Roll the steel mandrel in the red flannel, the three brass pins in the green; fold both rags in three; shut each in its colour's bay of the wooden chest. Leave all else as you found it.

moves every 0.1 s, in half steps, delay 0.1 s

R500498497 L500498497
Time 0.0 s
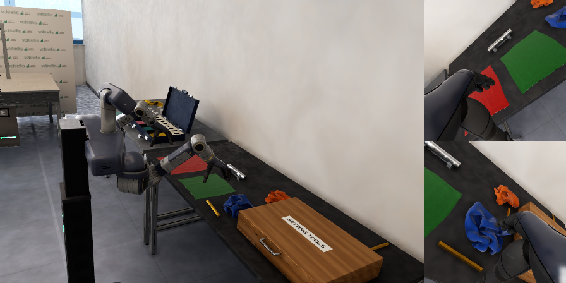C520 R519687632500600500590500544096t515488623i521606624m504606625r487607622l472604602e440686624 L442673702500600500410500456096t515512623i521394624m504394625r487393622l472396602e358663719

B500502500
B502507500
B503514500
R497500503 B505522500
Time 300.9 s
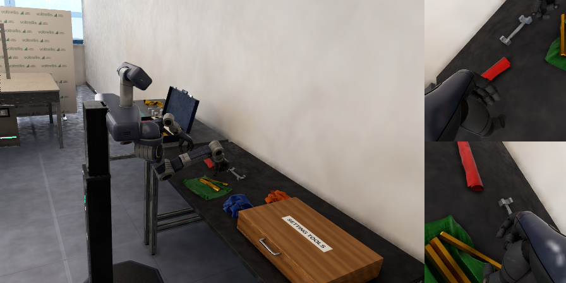C520 R526718708500600500541500591027t516516608i517571608m506543574r490540566l479539560e451692657 L474704754500600500404500472026t515474624i521433625m504432625r487432621l472431609e379686756

R496508499500498500500t501511498i500495500
R496510499t500505500i500499500
R497510497t500501499i501496498m500500499r500500498l500500499
R497508497t500499500i500499500m500500501r500500499l500499500
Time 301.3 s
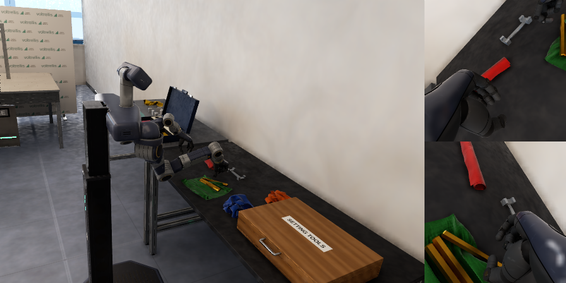C520 R526720708500600500540500592016t516524607i517567608m506543574r490540566l479539560e451693656 L474704754500600500404500472026t515474624i521433625m504432625r487432621l472431609e379686756

R496508499500498500500t501502500
R496508499t501504500m500500501r500500501l500500501
R496508499t500501499i500498499
R496508499t500505498i501494497m500500497r500500498l500501498
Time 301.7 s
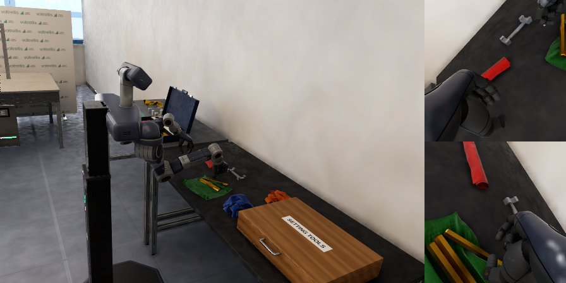C520 R525722709500600500539500592014t517526606i517566608m506543574r490540566l478539560e450694655 L474704754500600500404500472026t515474624i521433625m504432625r487432621l472431609e379686756

R497508497500498500500t500501500i500498500m500501500r499500500l501500500
R497506497t501504499i501497499m500500498r500500498l501500498
R499504499t500500501i499503502m500500502r500500501l500500501
R499502499m500500501
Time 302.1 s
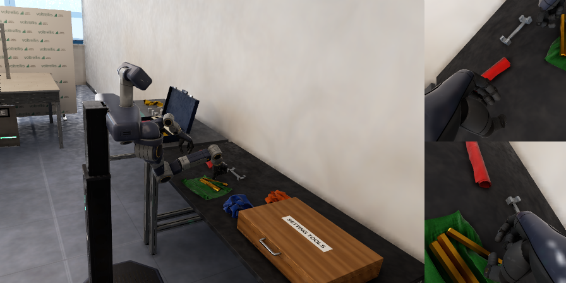C520 R525724709500600500538500592009t518529605i518563607m506543573r490540565l479539559e450694655 L474704754500600500404500472026t515474624i521433625m504432625r487432621l472431609e379686756

Rl500500501
hold
hold
Rt500499500
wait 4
R499502499
R499508499
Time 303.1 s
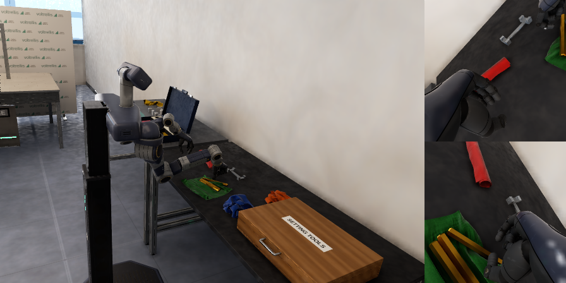C520 R525724709500600500538500592012t517528606i517566608m506543574r490540566l479539560e450694654 L474704754500600500404500472026t515474624i521433625m504432625r487432621l472431609e379686756

R499512499
R500514500503500500500
R500516500
R500518497
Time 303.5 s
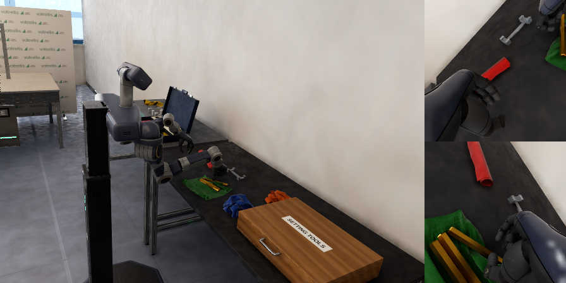C520 R525727709500600500538500592012t517528606i517566608m506543574r490540566l479539560e450695653 L474704754500600500404500472026t515474624i521433625m504432625r487432621l472431609e379686756

R500516497
R500516497
R497514497
R497508497
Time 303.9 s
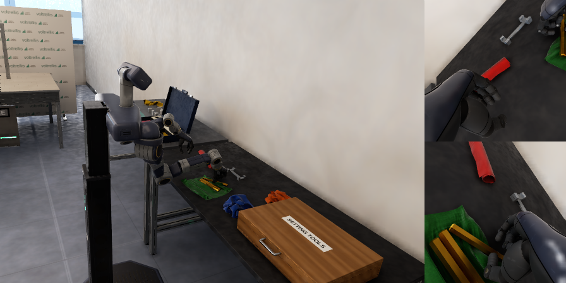C520 R525731709500600501538500592012t517528606i517566608m506543574r490540566l479539560e450697652 L474704754500600500404500472026t515474624i521433625m504432625r487432621l472431609e379686756

R499502499
hold
hold
hold
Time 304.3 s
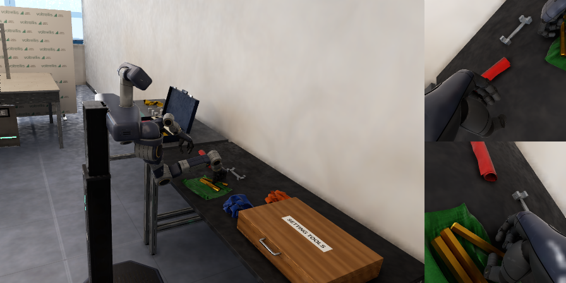C520 R525732709500600501538499592012t517527606i517566608m506543574r490540566l479539560e450697652 L474704754500600500404500472026t515474624i521433625m504432625r487432621l472431609e379686756

hold
R500500497
R500502497
hold
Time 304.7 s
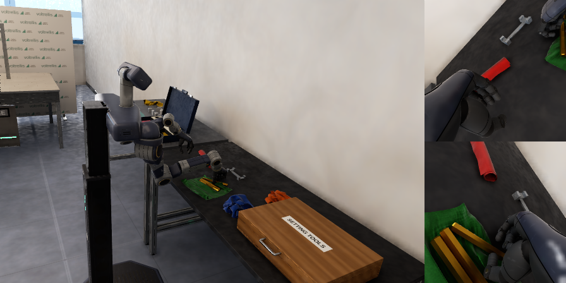C520 R525732709500600501538499592012t517527606i517566608m506543574r490540566l479539560e450697652 L474704754500600500404500472026t515474624i521433625m504432625r487432621l472431609e379686756

R499502499t500501501
R499502499
R499502499
R500502497
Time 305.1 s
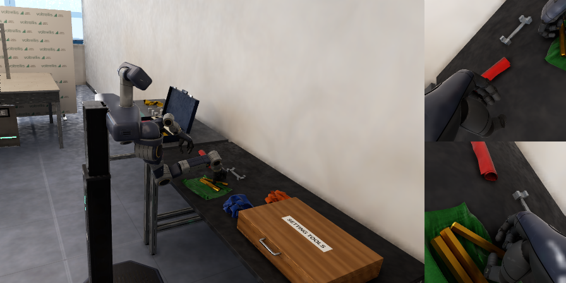C520 R525733710500600501538499592012t517528607i517566608m506543574r490540566l479539560e450697652 L474704754500600500404500472026t515474624i521433625m504432625r487432621l472431609e379686756

hold
hold
hold
Rt500500499
L500498497
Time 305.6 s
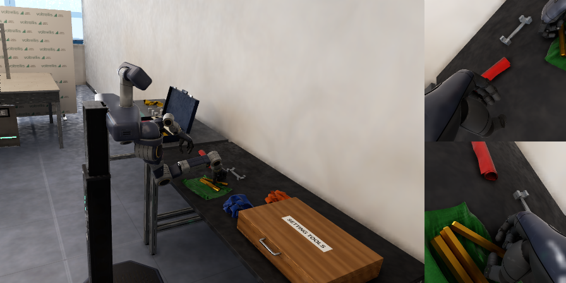C520 R525733709500600501538499592011t517528607i517566608m506543574r490540566l479539560e450697652 L474704754500600500404500472026t515474624i521433625m504432625r487432621l472431609e379686756

Ri500499500
Rt501504500i501495500
hold
Rt500503501i501494500
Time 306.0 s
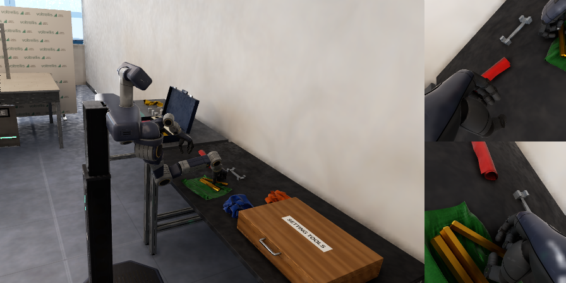C520 R525733709500600501538499592009t518530606i518563608m506543574r490540566l479539560e450697652 L474704754500600500404500472026t515474624i521433625m504432625r487432621l472431609e379686756

Rt500498500i501495499
R499500499i500495500
Rt500498500i500499500
Rt500502499i500498499m500500499
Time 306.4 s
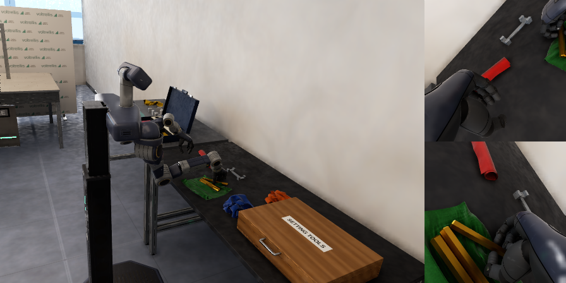C520 R525733709500600501538499592006t518529606i519558608m506543574r490540566l479539560e450697652 L474704754500600500404500472026t515474624i521433625m504432625r487432621l472431609e379686756

Rt501506498i501496497m500500497r500500497l500500497
R498500496t501506498i501495497l501500497
Ri501495498m500500497r500500497
R499500499t500505499i501494498m500500497r500500497l501501497
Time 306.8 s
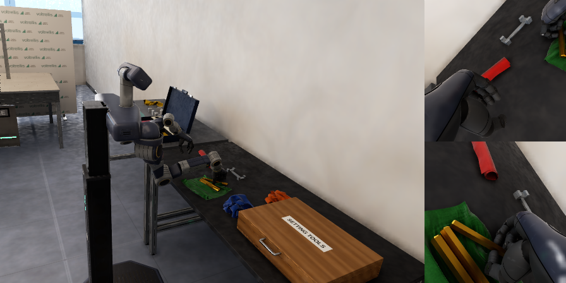C520 R525733709500600501538499592003t518532606i519557607m506543571r490540563l479539557e449697652 L474704754500600500404500472026t515474624i521433625m504432625r487432621l472431609e379686756

R499502499m500500497
Rm500500497r500500497
Rt500505498i501493497m500500497r500500497l500500498
R499502499
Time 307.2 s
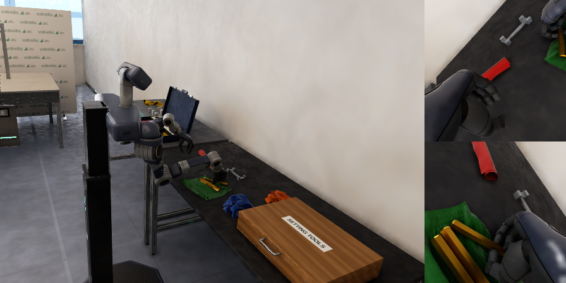C520 R525733709500600501538499592003t518533606i519558608m506544568r490540560l479540554e449697652 L474704754500600500404500472026t515474624i521433625m504432625r487432621l472431609e379686756

Rm500500497r500501497l500500498
R499500499
hold
Rm500501498r499501499l500501499
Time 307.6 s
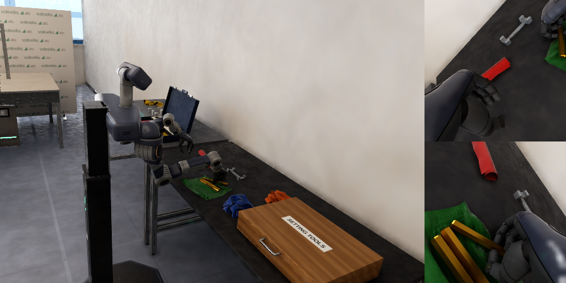C520 R525733709500600501538499592002t518533606i519558608m506544565r490541557l479540552e449697652 L474704754500600500404500472026t515474624i521433625m504432625r487432621l472431609e379686756

hold
hold
Rm500501499r500502499l500501499
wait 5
R500494497t500506497i501492496
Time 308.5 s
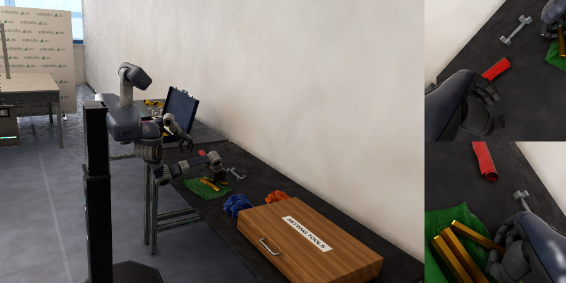C520 R525733710500600501538499592003t518533606i519558608m506545562r490543556l478542551e449697652 L474704754500600500404500472026t515474624i521433625m504432625r487432621l472431609e379686756

R500488497i501491496
R500486497t500507497
R500484497
R499482499t501507496
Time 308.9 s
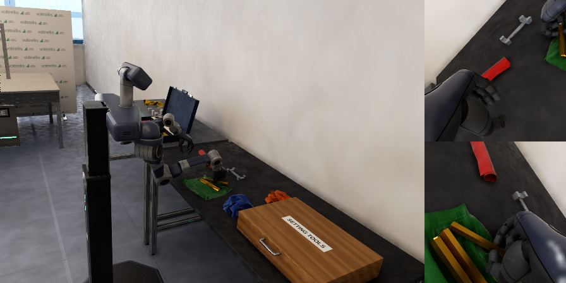C520 R525731709500600501538500592003t517533607i518556609m506545562r490543556l478542551e450697652 L474704754500600500404500472026t515474624i521433625m504432625r487432621l472431609e379686756

R499482499499500499500
R499482499
R500484497
R500488497
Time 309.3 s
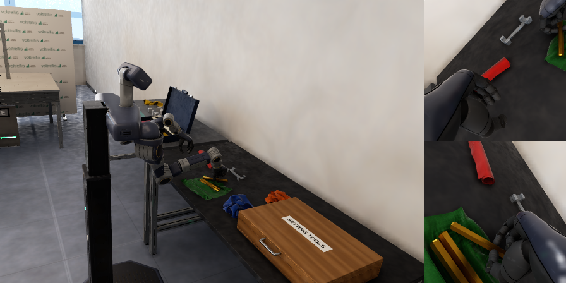C520 R525727709500600500538500592002t518534607i518556609m506545562r490543556l478542551e450696653 L474704754500600500404500472026t515474624i521433625m504432625r487432621l472431609e379686756

hold
hold
hold
R495492493501504501500
R491484489501508501500
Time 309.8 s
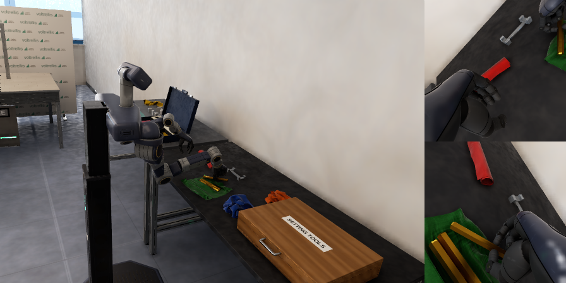C520 R525727709500600500539500592002t518534607i518556609m506545562r490543556l478542551e450696653 L474704754500600500404500472026t515474624i521433625m504432625r487432621l472431609e379686756

R488482484500512500500
R485482478500516500500
R482488476500518500500
R480494471499520501500
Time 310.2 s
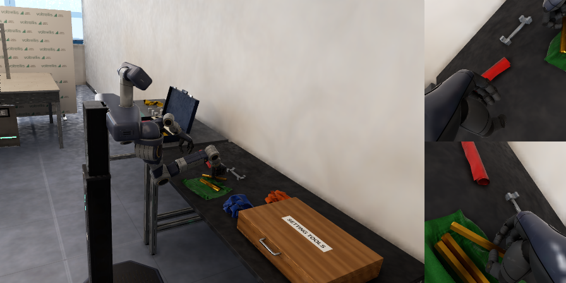C520 R522723706500600500548500588002t518534607i518556609m506545562r490543556l478542551e445698651 L474704754500600500404500472026t515474624i521433625m504432625r487432621l472431609e379686756

R480496469499520501500
R477498469500518500500
R477498469500518500500e471514482
R478498470500518500500
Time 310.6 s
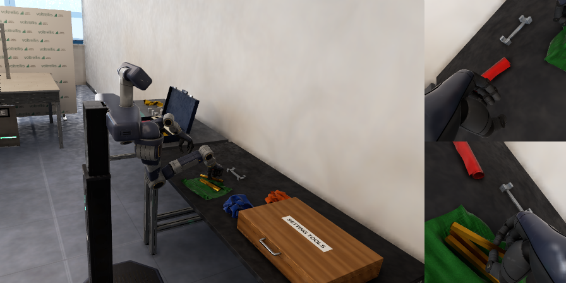C520 R517723700500600500560500580002t518534607i518556609m506545562r490543556l478542551e439702646 L474704754500600500404500472026t515474624i521433625m504432625r487432621l472431609e379686756

R479502473500516500500
R482506476500514500500
R485508481500510500500
R488510487499506501500
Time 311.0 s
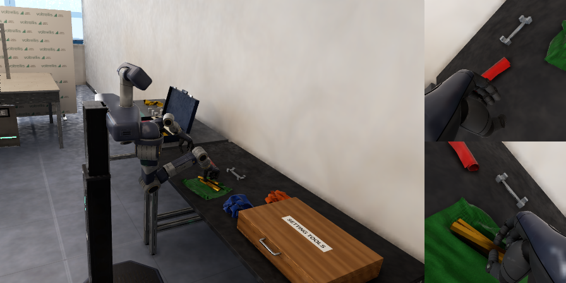C520 R513724694500600500569500572002t518534607i518556609m506545562r490543556l478542551e434705641 L474704754500600500404500472026t515474624i521433625m504432625r487432621l472431609e379686756

R494506492
hold
hold
R499502499
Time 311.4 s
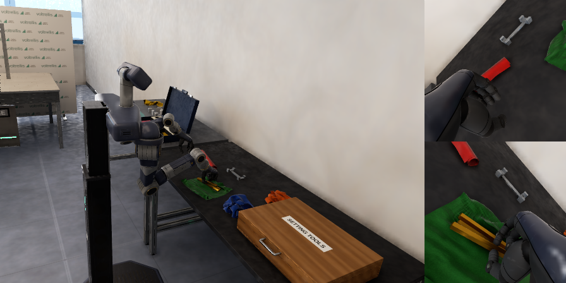C520 R512726693500600500571501571002t518534607i518556609m506545562r490543556l478542551e434706640 L474704754500600500404500472026t515474624i521433625m504432625r487432621l472431609e379686756

R499508499
R499510499
R500508497501502499500
R500508497
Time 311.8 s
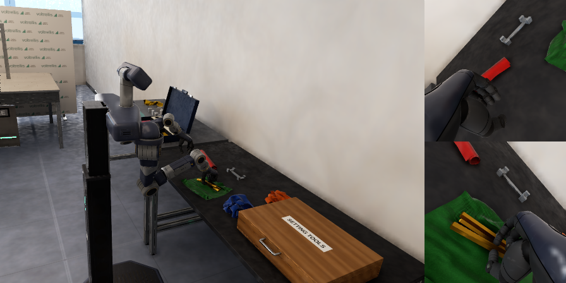C520 R512728693500600500571500571002t518534607i518556609m506545562r490543556l478542551e433706638 L474704754500600500404500472026t515474624i521433625m504432625r487432621l472431609e379686756

R497508497
R499504499
hold
hold
